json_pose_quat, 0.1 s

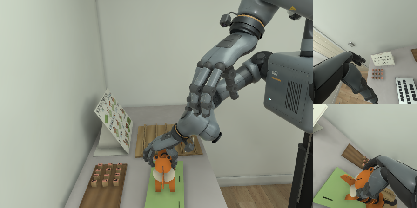R 605 36 195, -5 -21 -98, 92 -38 3, 73, tips 17 10 124, 27 85 125, 6 113 124, -18 107 119. L 539 334 532, 0 0 -100, -91 -42 0, 96, tips 17 13 122, 29 -106 123, 6 -107 125, -18 -107 121. Base. Camera 728 788 701, -13 -93 -34, -99 16 -4
{"right": {"position": [0.605, 0.036, 0.195], "rotation": [0.073, 0.826, 0.553, -0.081], "gripper": 0.073, "thumb": [0.017, 0.010, 0.124], "index": [0.027, 0.085, 0.125], "middle": [0.006, 0.113, 0.124], "ring": [-0.018, 0.107, 0.119]}, "left": {"position": [0.539, 0.334, 0.532], "rotation": [0.001, 0.843, -0.538, 0.000], "gripper": 0.096, "thumb": [0.017, 0.013, 0.122], "index": [0.029, -0.106, 0.123], "middle": [0.006, -0.107, 0.125], "ring": [-0.018, -0.107, 0.121]}, "base": [0.000, 0.000, 0.000]}

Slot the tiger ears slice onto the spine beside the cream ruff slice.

{"right": {"position": [0.604, 0.036, 0.186], "rotation": [0.072, 0.826, 0.553, -0.080], "gripper": 0.069, "thumb": [0.017, 0.012, 0.124], "index": [0.027, 0.082, 0.125]}}
